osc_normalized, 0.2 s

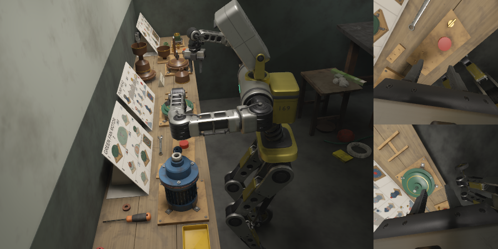R 329 -419 282, 0 0 -100, -98 19 0, 44. L 388 -28 141, 0 1 -100, -81 -58 0, 60. Base. Camera 195 1229 1064, 11 -81 -57, -99 -8 -8

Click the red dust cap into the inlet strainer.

[0.000, 0.000, 0.000, 0.000, 0.000, 0.000, 0.21, 0.005, -0.166, -0.199, 0.009, 0.010, 0.037, -0.09, 0.000, 0.000, 0.000]
